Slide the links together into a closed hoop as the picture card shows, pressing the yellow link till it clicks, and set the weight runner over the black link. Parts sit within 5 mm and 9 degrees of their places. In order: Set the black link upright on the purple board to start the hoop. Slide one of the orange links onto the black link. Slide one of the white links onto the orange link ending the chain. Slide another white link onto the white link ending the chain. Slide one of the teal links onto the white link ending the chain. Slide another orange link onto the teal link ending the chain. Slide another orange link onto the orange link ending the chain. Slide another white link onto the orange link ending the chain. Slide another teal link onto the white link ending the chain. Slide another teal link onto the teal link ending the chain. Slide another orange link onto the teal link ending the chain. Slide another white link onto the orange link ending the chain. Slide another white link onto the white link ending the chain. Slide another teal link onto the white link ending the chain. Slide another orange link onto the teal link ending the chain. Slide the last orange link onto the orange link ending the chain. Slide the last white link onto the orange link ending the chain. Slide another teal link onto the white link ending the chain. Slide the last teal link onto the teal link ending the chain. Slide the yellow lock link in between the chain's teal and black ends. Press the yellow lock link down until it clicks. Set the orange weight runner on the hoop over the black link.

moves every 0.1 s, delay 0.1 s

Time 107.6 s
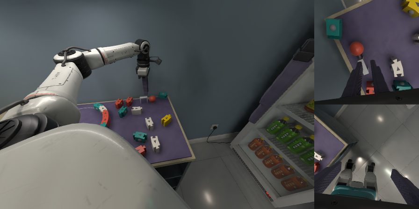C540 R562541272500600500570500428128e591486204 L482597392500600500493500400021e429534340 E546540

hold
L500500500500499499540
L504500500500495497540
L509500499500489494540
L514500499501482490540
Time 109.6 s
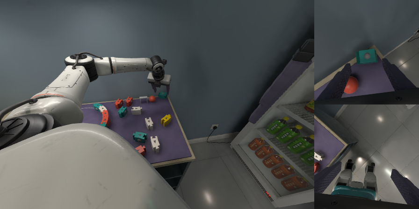C540 R562541272500600500570500428128e591486204 L509605406513589544596500470081e433537341 E546540

L504527513
L504528513499500500500
L503522511
L502514507
L501508504501500500470
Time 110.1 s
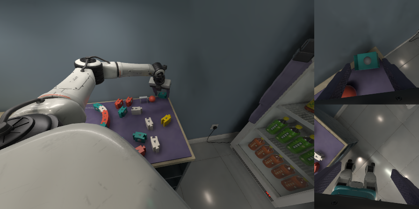C540 R562541272500600500570500428128e591486204 L510617411513589543596500471081e439541343 E546540

L501504502
hold
hold
hold
hold
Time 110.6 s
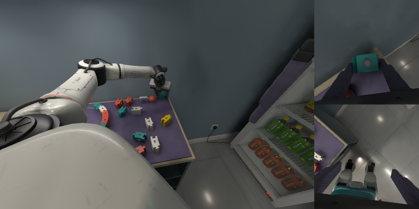C540 R562541272500600500570500428128e591486204 L510618412513589544596500471067e440542343 E546540

L500498500
L499494497
L498489495
L498480493
L496472491500501500500
